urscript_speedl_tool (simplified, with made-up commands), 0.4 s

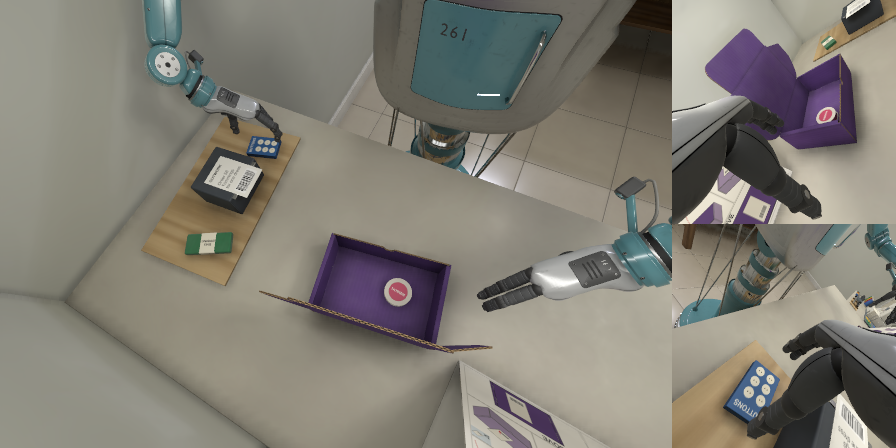R -255 581 479, 2 100 0, 98 -2 -20, 96, tips 16 -9 124, 21 102 125, 4 102 126. L 235 503 81, -17 98 -5, 94 18 29, 96, tips 15 12 123, 21 -106 124, 4 -106 126. Base. Camera 657, -10 93 37, 99 10 0

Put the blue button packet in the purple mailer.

right: speedl(in_tool([-0.001, -0.002, 0.097, 0.00, 0.00, -0.06]), a=5)
right: rq_move(0)
right: set_thumb([0.000, 0.000, 0.000])
right: set_index([0.000, 0.000, 0.000])
right: set_middle([0.000, 0.000, 0.000])
left: speedl(in_tool([0.000, 0.000, 0.000, 0.00, 0.00, 0.00]), a=5)
left: rq_move(0)
left: set_thumb([0.000, 0.000, 0.000])
left: set_index([0.000, 0.000, 0.000])
left: set_middle([0.000, 0.000, 0.000])
set_base([0.000, 0.000, 0.000])
